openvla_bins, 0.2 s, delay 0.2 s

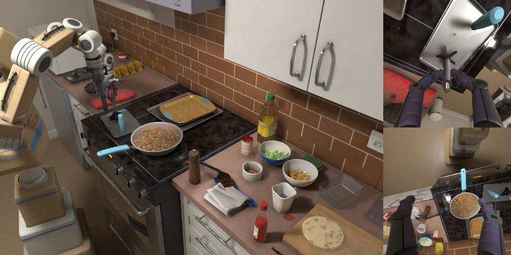R -352 -108 1296, 3 83 56, -41 -50 77, 126, tips 0 -74 146, 0 74 147. L -446 -165 1862, 3 83 56, -36 53 -77, 9, tips 0 13 145, 0 -13 146. Base. Camera 1946, -3 -83 -56

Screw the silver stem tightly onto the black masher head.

128 128 128 128 128 128 255 128 128 128 128 128 128 128 128 128 128 116 120 34 128 132 129 128 123 129 128 128 128
